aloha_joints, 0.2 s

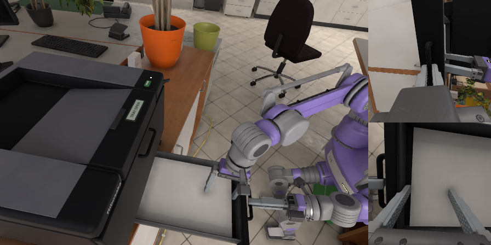R joints -31 50 83 -2 72 125, 565 209 44, 9 14 -99, 99 -7 8, 80. L joints 12 17 157 69 17 19, 466 229 41, 95 -6 -30, 30 -2 95, 10. Torso joints 147. Camera 708 467 620, 0 -68 -73, -99 -9 8
[0.212, 0.291, 2.747, 1.206, 0.293, 0.339, 0.12, -0.548, 0.876, 1.443, -0.033, 1.252, 2.174, 1.00, 0.147]

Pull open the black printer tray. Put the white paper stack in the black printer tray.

[0.211, 0.291, 2.744, 1.194, 0.298, 0.350, 0.00, -0.548, 0.864, 1.439, -0.033, 1.251, 2.175, 1.00, 0.147]
